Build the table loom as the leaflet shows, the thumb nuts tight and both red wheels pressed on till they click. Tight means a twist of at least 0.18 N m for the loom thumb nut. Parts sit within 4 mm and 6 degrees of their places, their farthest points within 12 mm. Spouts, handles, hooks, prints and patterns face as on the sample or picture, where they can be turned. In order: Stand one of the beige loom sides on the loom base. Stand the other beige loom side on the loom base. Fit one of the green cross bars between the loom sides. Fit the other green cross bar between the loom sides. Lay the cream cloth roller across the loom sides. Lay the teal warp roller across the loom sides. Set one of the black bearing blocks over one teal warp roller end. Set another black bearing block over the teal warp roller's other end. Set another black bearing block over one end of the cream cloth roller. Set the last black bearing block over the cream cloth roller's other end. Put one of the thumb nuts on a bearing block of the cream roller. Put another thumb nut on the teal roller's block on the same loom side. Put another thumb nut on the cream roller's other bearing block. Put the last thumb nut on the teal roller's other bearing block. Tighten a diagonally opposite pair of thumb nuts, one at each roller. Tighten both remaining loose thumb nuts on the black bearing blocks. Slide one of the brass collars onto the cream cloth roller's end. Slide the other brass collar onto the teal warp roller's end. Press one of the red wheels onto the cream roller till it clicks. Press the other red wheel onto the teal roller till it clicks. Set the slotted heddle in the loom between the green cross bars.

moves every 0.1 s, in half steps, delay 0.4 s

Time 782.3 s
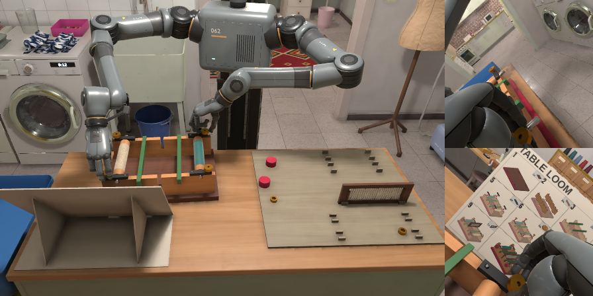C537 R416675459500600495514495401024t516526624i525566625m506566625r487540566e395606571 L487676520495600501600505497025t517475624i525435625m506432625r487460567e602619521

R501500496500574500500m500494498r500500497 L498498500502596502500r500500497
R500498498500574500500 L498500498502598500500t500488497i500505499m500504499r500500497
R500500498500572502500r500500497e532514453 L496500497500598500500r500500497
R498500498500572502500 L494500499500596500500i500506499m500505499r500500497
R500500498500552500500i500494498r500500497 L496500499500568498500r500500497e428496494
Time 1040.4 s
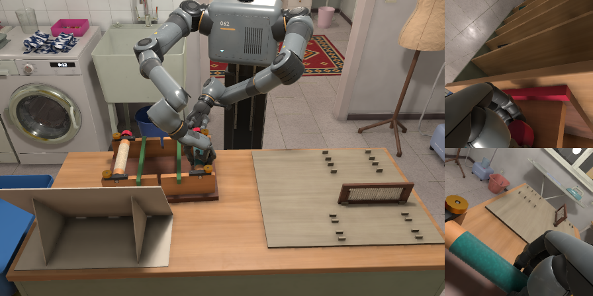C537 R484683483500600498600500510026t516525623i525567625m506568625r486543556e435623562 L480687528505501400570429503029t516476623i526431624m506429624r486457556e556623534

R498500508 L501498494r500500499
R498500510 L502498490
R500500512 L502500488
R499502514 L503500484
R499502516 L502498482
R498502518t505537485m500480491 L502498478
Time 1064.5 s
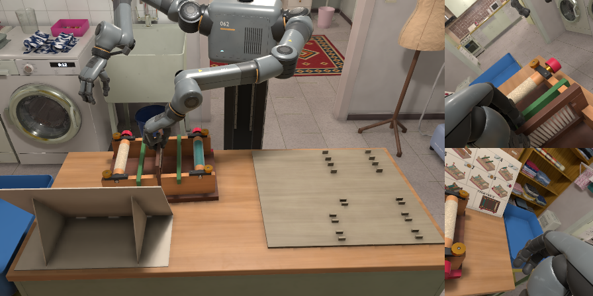C537 R392653535500600498447499415048t516514623i526579624m506579624r487540567e404581645 L451674490499600501600501506005t517463623i524442625m506442624r486458556e551618534

hold
hold
hold
Lt502482493i499512495m500508496
Lt500494498i500504499m500503499
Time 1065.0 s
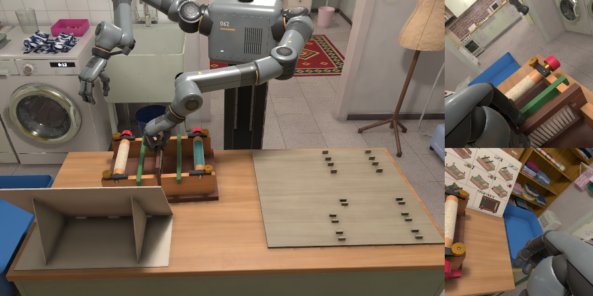C537 R392653535500600498447499415048t516514623i526579624m506579624r487540567e404581645 L451675490499600501600501506005t517463623i524442625m506442624r486458556e551619535

Lt500501500i500499500m500499500
Lt500501500
Lt500501500i500498500m500498500
Lt500502500i500498500m500497500
Lt500506500i501494500m500494500r500501502
Lt500510500i501492500m500491501r500501505
Lt500508500m500494501r500501505
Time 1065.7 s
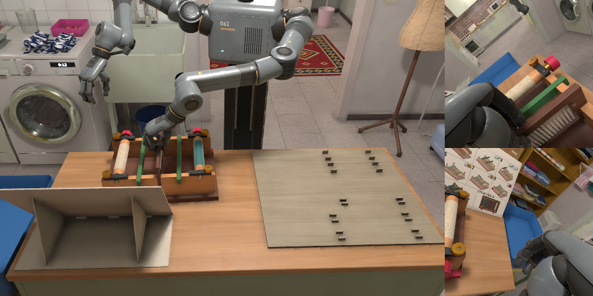C537 R392652535500600498447499415048t516514623i526579624m506579624r487540567e404581645 L451676490499600501600501506008t517465624i525440625m506441624r486458556e551619535

Lt500504500i500497500r500501505
Lt500501500r500501505
Lr500501505
hold
L502498502
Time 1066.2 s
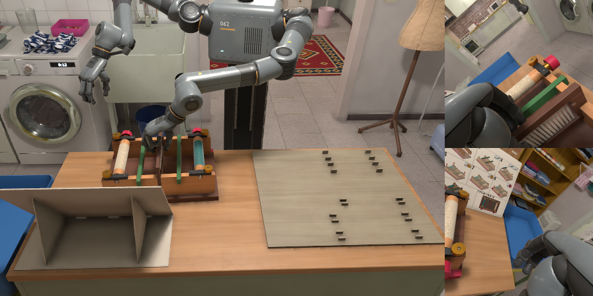C537 R392652535500600498447499415048t516514623i526579624m506579624r487540567e404581645 L451676490499600501600501506026t517474624i525432625m506432625r487459561e551619535

L502496502
L500496500
L500490498
L500474500
L500452500
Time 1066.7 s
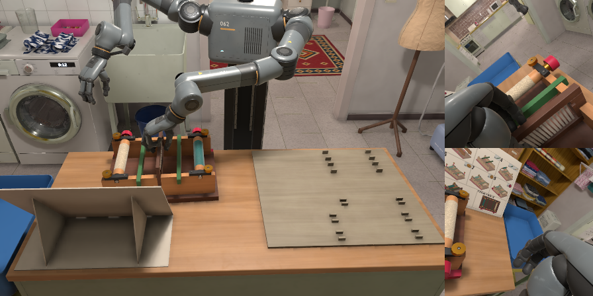C537 R392653535500600498447499415048t516514623i526579624m506579624r487540567e404581645 L451676490499600501600501506026t517475624i525432625m506432625r487460566e551619534

L500428500e504458493
L502414498502500500500
L502428500
L500452500
L500478500
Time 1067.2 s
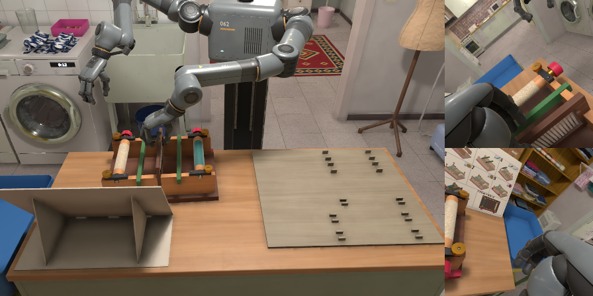C537 R392653535500600498447499415048t516514623i526579624m506579624r487540567e404581645 L451668490499600501600501506026t517475624i525432625m506432625r487460566e552617534

hold
hold
L500500500
hold
L506488503t500505500i500495500m500495500
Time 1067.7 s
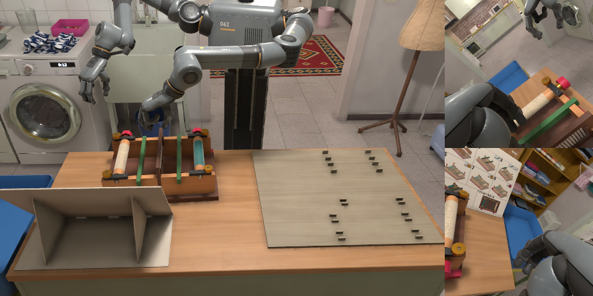C537 R392653535500600498447499415048t516514623i526579624m506579624r487540567e404581645 L451654490499600502600501506026t517475624i525432625m506432625r487460566e552609533

L517470507t500511500i501489500m500489500
L540454516t500516500i501484500m500484500
L566450527
L587456535
L596468539502500500500e613484496
Re500498500 L590484538i500499500
